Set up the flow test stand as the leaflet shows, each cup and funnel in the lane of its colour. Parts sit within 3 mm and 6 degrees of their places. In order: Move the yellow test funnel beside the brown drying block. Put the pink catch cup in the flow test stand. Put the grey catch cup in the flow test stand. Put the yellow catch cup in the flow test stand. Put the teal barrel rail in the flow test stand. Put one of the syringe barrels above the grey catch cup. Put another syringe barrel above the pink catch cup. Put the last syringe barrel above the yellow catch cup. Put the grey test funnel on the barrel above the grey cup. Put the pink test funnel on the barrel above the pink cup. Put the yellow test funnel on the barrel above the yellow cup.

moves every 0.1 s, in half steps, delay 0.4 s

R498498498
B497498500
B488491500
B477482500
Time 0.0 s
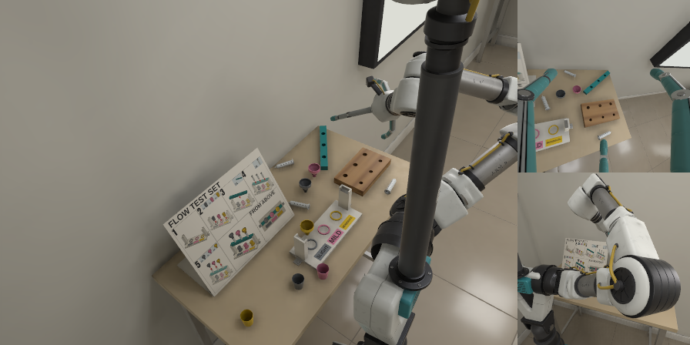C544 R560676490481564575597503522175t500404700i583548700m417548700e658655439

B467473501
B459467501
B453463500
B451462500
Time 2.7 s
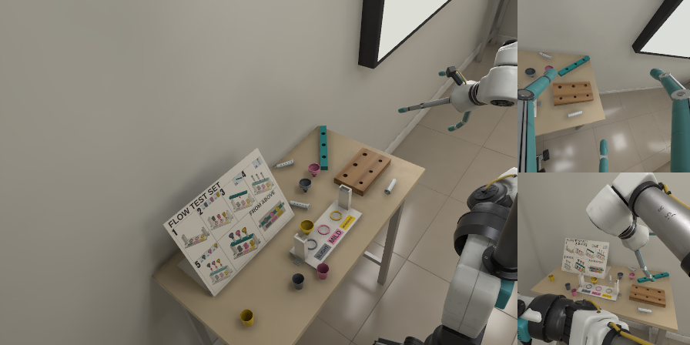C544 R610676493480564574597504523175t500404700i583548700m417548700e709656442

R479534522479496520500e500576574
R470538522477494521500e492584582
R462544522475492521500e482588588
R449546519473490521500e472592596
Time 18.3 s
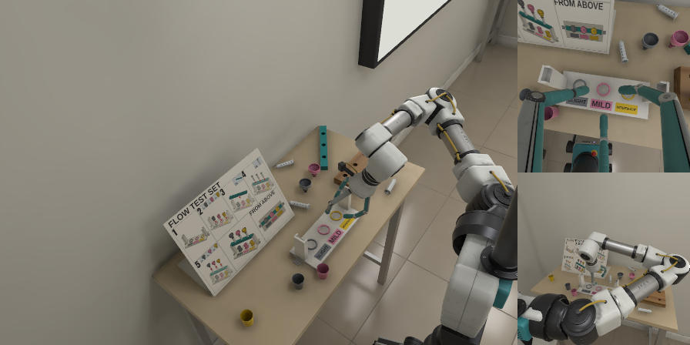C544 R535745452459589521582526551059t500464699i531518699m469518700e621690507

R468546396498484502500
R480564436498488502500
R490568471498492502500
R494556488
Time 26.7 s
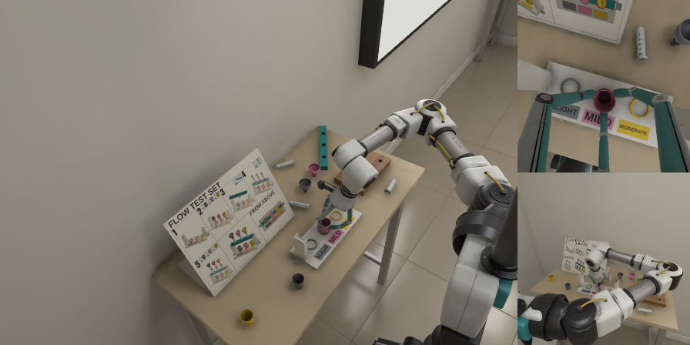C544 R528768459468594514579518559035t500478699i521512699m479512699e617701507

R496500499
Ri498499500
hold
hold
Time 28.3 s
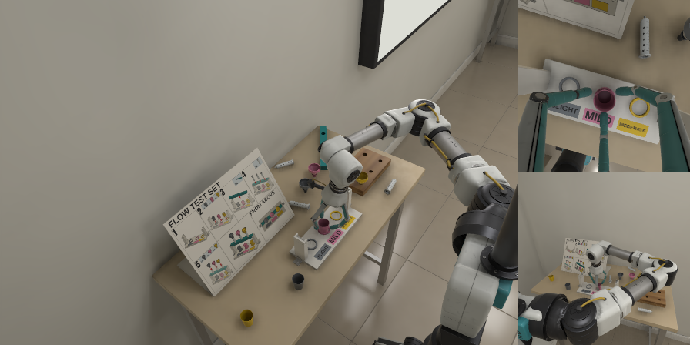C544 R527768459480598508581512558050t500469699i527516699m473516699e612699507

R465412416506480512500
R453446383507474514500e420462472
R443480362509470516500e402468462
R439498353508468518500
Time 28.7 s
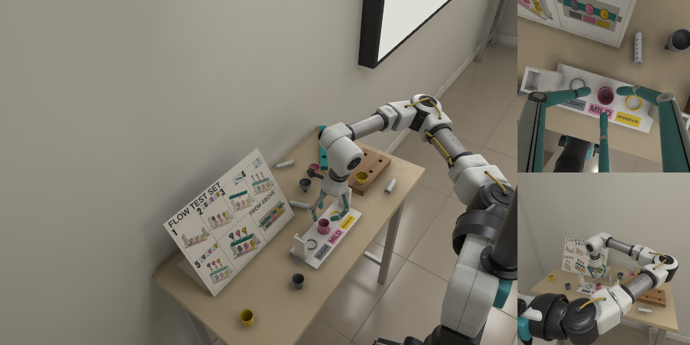C544 R526753458479597508579512560052t500468699i528516699m472516699e611694506

R439510351510468519500
R439518353510468519500
R441528360510472519500
R446538373509476516500
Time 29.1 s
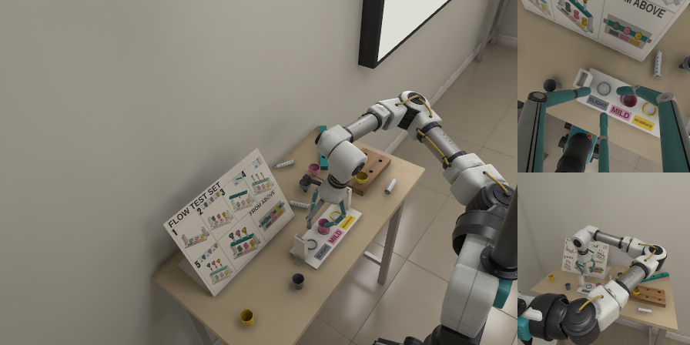C544 R517744440470595508569515571052t500468699i528516699m472516699e598687501

R463556408507480514500
R479568446504484511500
R492568480503490507500
R497556495
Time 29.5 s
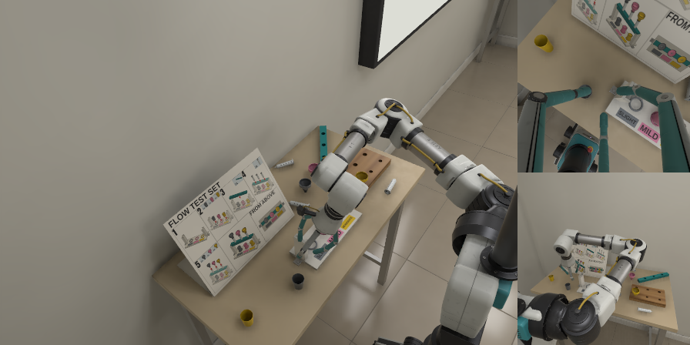C544 R507747417460591508554517582052t500468699i528516699m472516699e579685491

R498534498
hold
R501504496
hold
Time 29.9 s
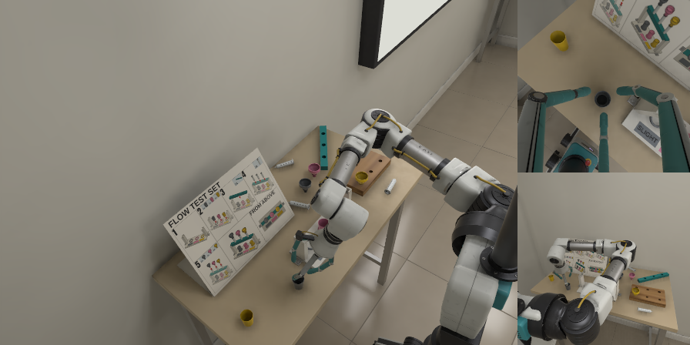C544 R502758408454589507547517587052t500468699i528516699m472516699e569689485

hold
hold
R497522497
R495544497500500502500e500520502
R492560498e498530502
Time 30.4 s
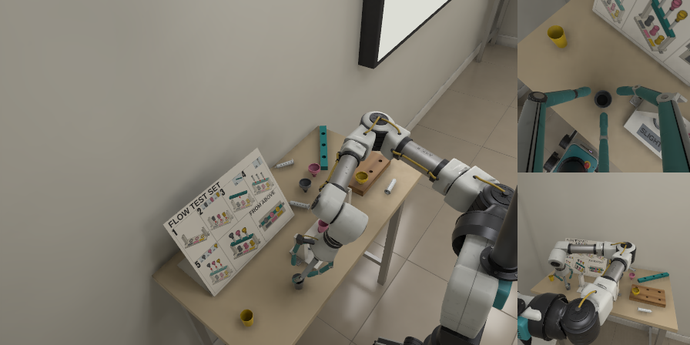C544 R502761408454589507546517587052t500468699i528516699m472516699e569691485

R492556498
R497544497
R497530497
R498516498
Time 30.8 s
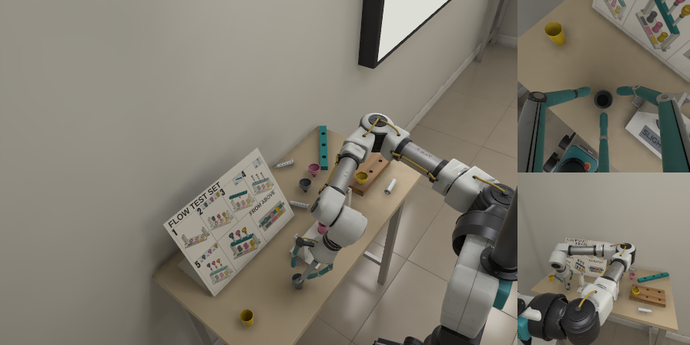C544 R502765409454588507546517587052t500468699i528516699m472516699e569693485

hold
hold
hold
hold
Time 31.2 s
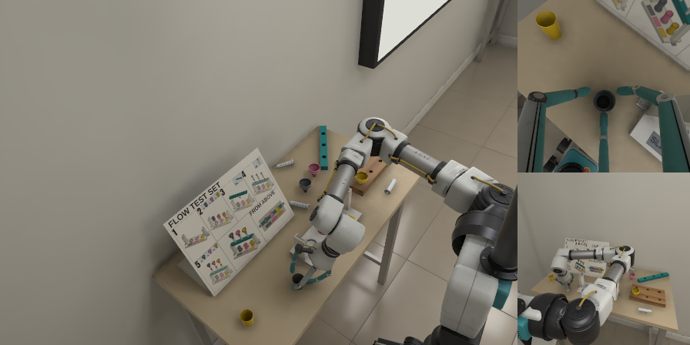C544 R501772408453588507546518587052t500468699i528516699m472516699e568697485

Rt500505500i496498500m504497500
hold
Rt500505500i496498500m504498500
Rt500505500i496498500m504498500
Ri496498500m504498500
Rt500505500i496498500m504498500
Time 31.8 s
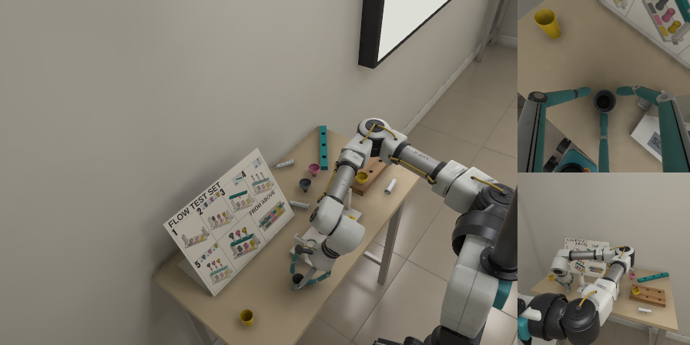C544 R501773409453588507546518587050t500469699i527516699m473516699e568698485

Rt500505500i496497500m501500500
Rt500501499i498498499m502499499
R500490498t500500499m503498499
R500472498i499499499
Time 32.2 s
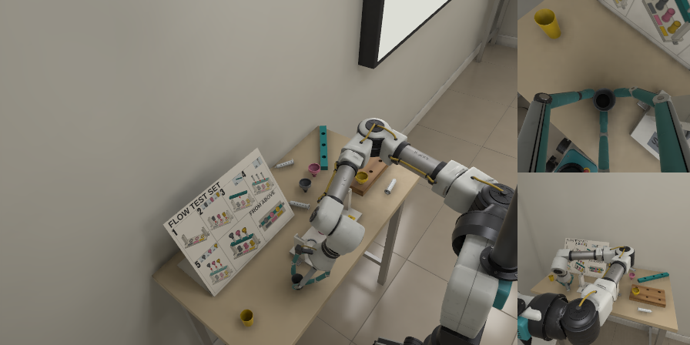C544 R501773409453588507546518587038t500476699i522513699m478513699e568698485

R501444496m502499500
R501414496m501499500
R500386500500498498500
R502362509501494494500
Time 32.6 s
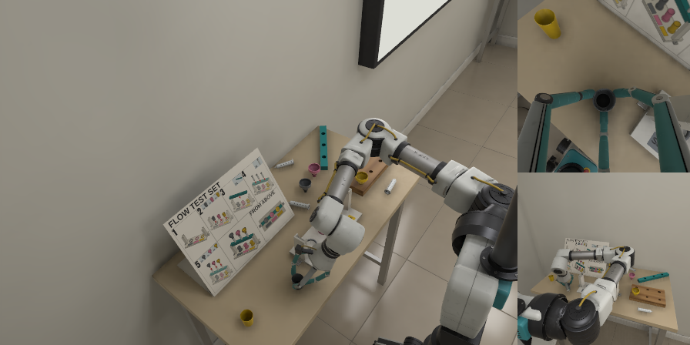C544 R501773409453588507546518587036t500476699i521512699m479512699e568698485

R511356533502486490500
R524366569503480486500
R536392604502476484500
R544422633502474482500
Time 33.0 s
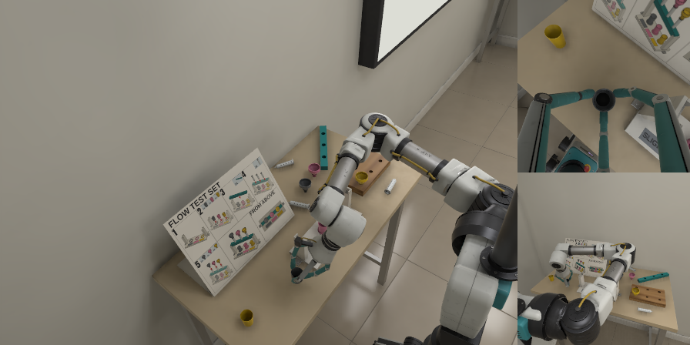C544 R501762409453588506546518587036t500476699i521512699m479512700e569691485

R546462642500472482500
R546508642500470482500e619542564
R538558615500472484500
R522602575501476486500
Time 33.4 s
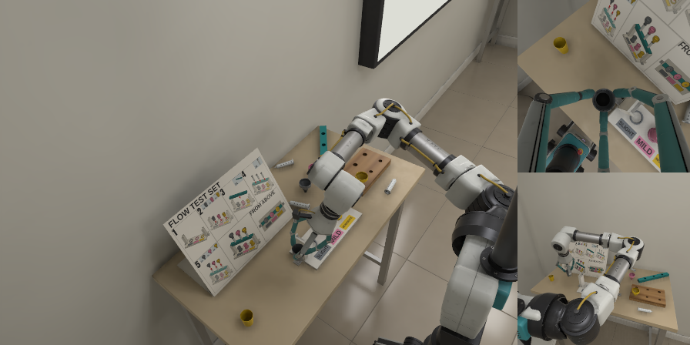C544 R504740418459591504539514591036t500476699i521512699m479512700e579683491

R511622533501480488500
R502620509
R500600498501492496500
R501576496
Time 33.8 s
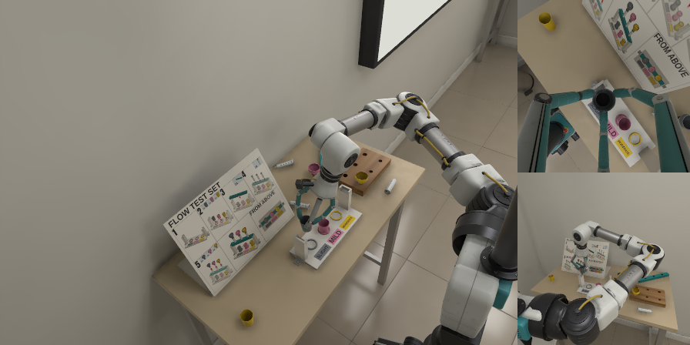C544 R512739440468595497525511596036t500476699i521513699m479512700e598688501

R501550496
hold
R500508498
hold
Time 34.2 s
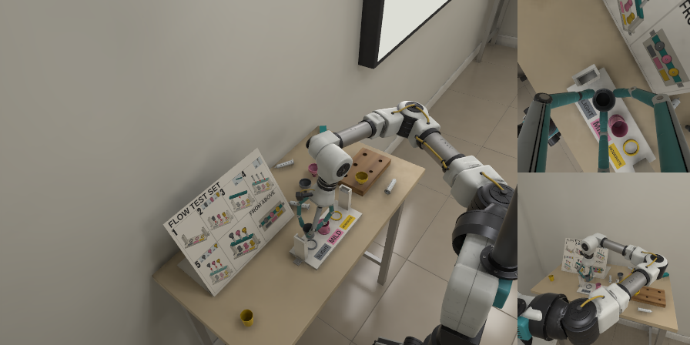C544 R513758445473596495517510598036t500476699i521513699m479512700e601699504

Rm501498499
hold
hold
R503498497501500496500m501499500
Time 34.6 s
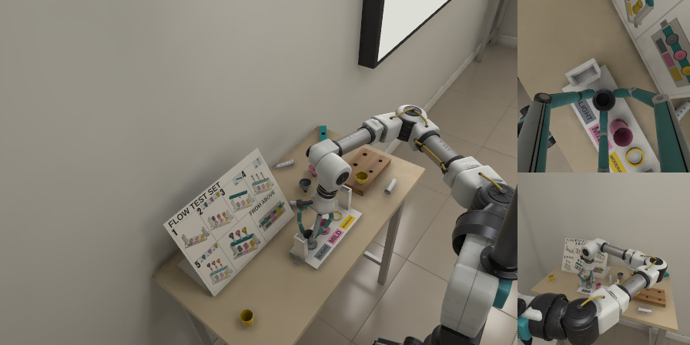C544 R513765445473596495516510598036t500476699i521513699m479512700e601702504

R504500499499500494500
R502508498
R502518498m502500500
R503520497500500498500
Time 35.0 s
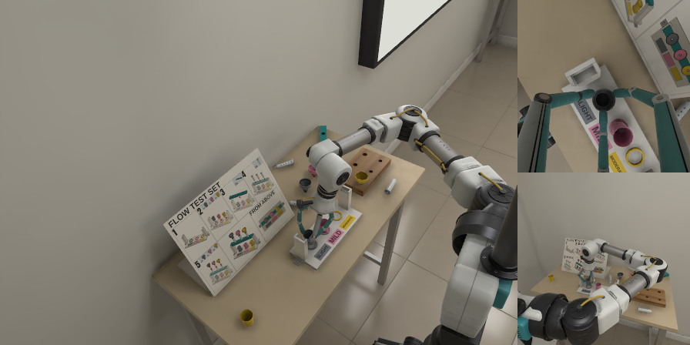C544 R513765445473596495516510598036t500476699i521512699m479511699e601702504

R501518496i499499500
R499510496500500502500m501499499
R497506495499500506500
R502504498497500514500
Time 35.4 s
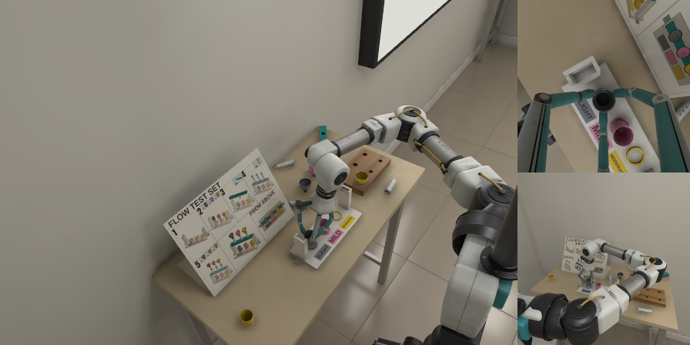C544 R514766445476597494516510598036t500476699i521512699m479512699e600702504

R508506500498500520500
R514508501497500524500e564512516
R515508499495500521500
hold
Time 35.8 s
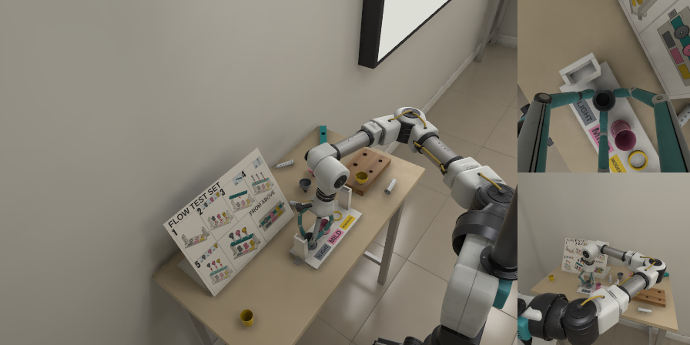C544 R514769445475597494516510598036t500476699i521512699m479512699e601704504

hold
hold
hold
hold
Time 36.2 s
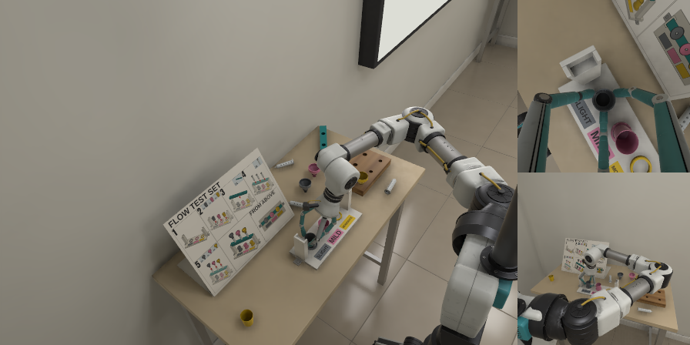C544 R514770445465593492515514598036t500476699i521512699m479512699e609706506

Rt500501500m501499500
R500500498i499500500
Rt500499500i501500500m499500500
R500498498t500498500i501501500m499501500
R501494496t500497500i502501500m498501500
R501490496t500496500i504502500m496502500
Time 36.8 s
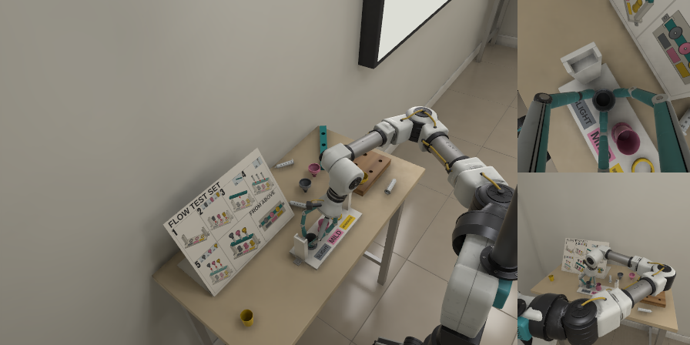C544 R515770445462592491514515598036t500476699i521513699m479512699e611706507

R503474495t500494500i506503500m494503500
R503454495t500495500m495503500
R503422495
R503394495
R503364495502500500500
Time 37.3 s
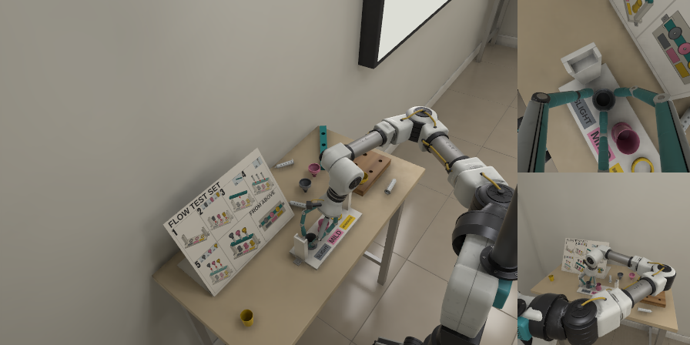C544 R515770445462592491514515598044t500472699i525514699m476514699e611706507

R500346490502498500500e493432494
R484346472503496503500e469424485
R463364447503492505500
R433414413505490505500
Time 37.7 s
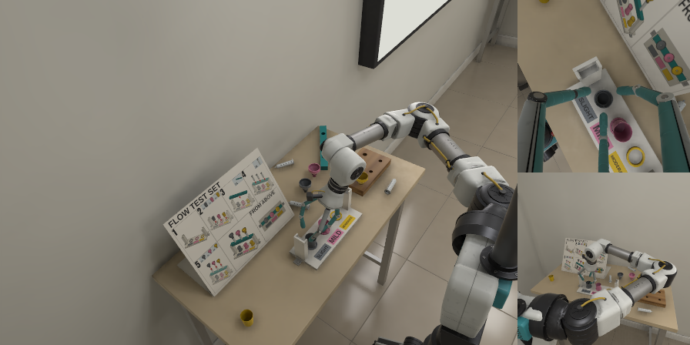C544 R515757445462592491514515598052t500468699i528516699m472516699e611702507

R412464390505488505500
R401510375507488506500
R398538371506488508500
R400554371506486510500e378510430
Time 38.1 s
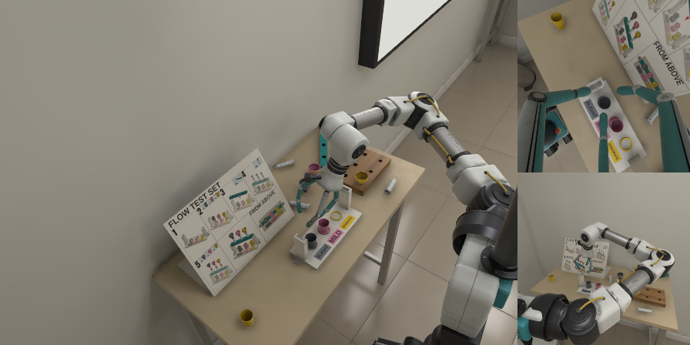C544 R512734440460591491511514598052t500468699i528516699m472516699e606690504

R401562373506486510500e386516425
R403568376506486510500e393518421
R402570378506486510500
R406570381506488510500
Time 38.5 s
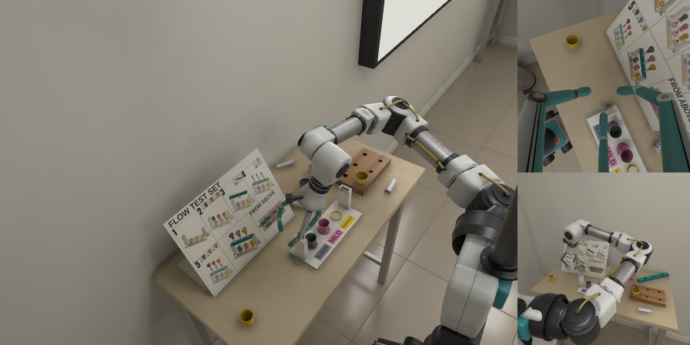C544 R496735421459591492504511599052t500468699i528516699m472516699e584686494

R410570388506490510500
R422564400505492507500
R434560418503494505500
R453552442501494504500
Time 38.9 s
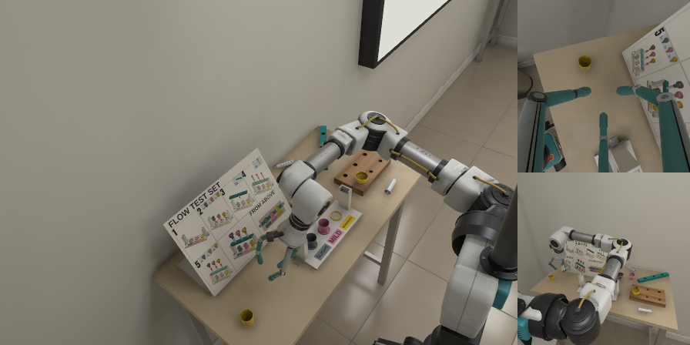C544 R479746401456589492496507600052t500468699i528516699m472516699e565688481

R471546465501496504500
R487532483
hold
R499504496
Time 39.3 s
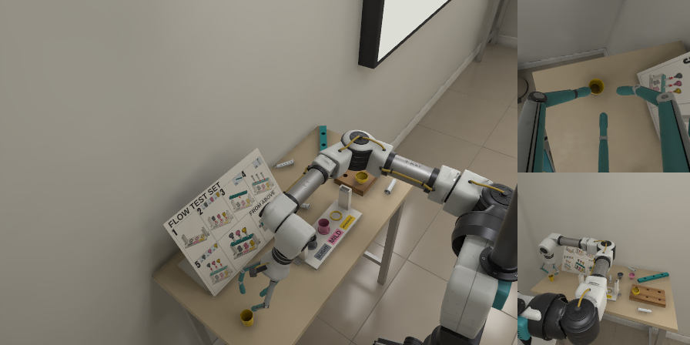C544 R466756386453588492492504600052t500468699i528516699m472516699e551692466

hold
hold
hold
R493510494
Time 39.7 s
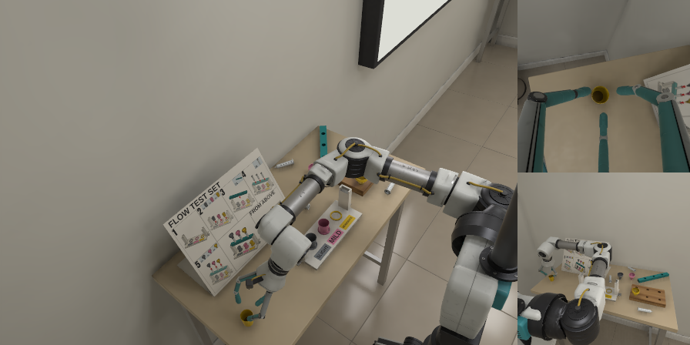C544 R464762383452587492490504599052t500468699i528516699m472516699e549696462

R488522491
R486532489
R488536489
R492540492
R493542494
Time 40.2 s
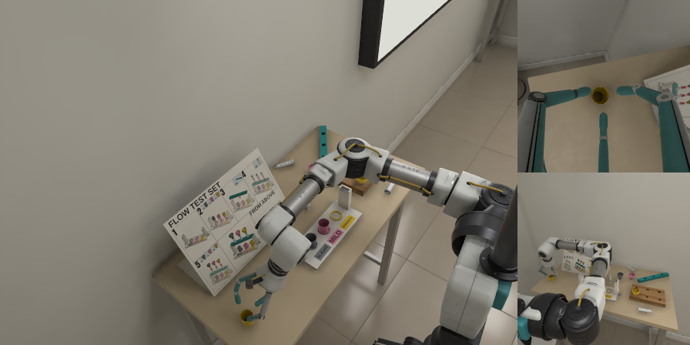C544 R463762382452587491490504599052t500468699i528516699m472516699e548696462

R495538495
R497530497
hold
R498508498
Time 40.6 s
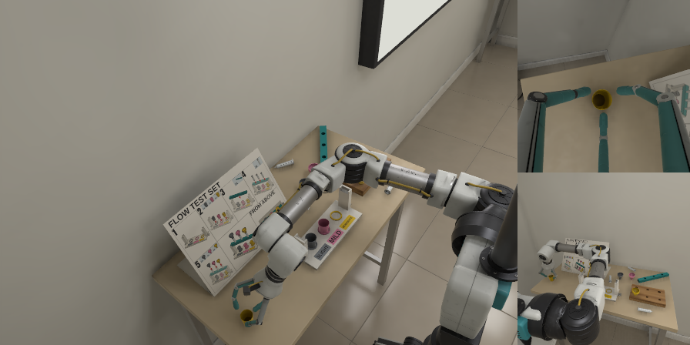C544 R461769381452587492490504599052t500468699i528516699m472516699e547699460

hold
hold
hold
Rt500502500i498499500m502499500
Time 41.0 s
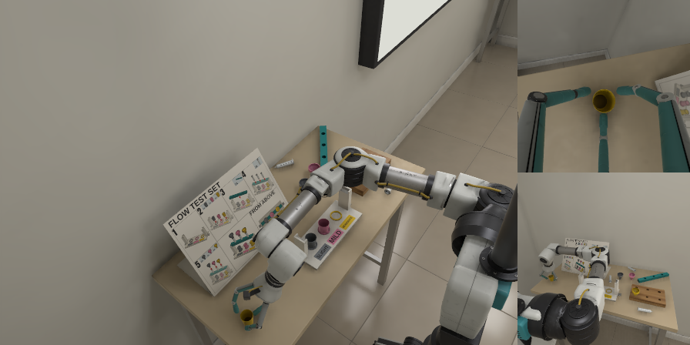C544 R460773381452587492490504599052t500468699i528516699m472516699e547702459

Rt500504500i496498500m504498500
Rt500504500i496498500
Rt500504500i496498500m504498500
Rt500504500i496498500m504498500
Rt500504500i496498500m504498500
Rt500504500i496498500m504498500
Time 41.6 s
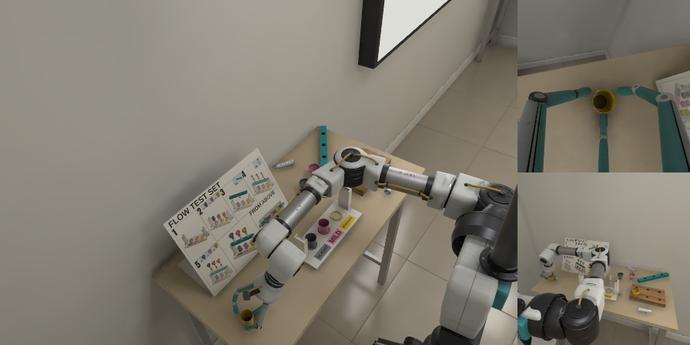C544 R460774381452587492490504599048t500470699i527515699m473515699e547703459

Rt500504500i496498500m504498500
Rt500501500i499499500m501499500
Ri498498499m502499499
R500496498m502498499
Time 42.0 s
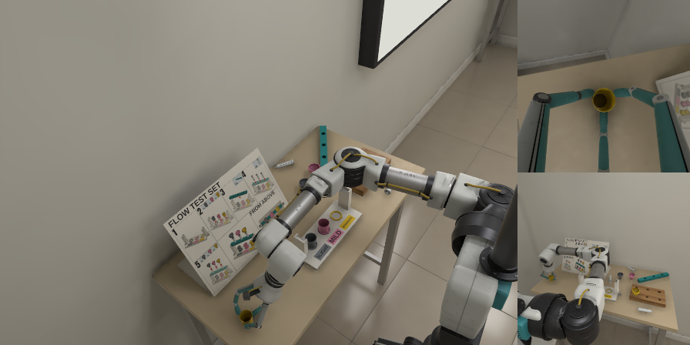C544 R460774381452587492490504599038t500475699i521513699m478513699e547703459

R501482496i498499499
R502462498m501499500
R507434504t500502499i499500500
R517416514500502498500
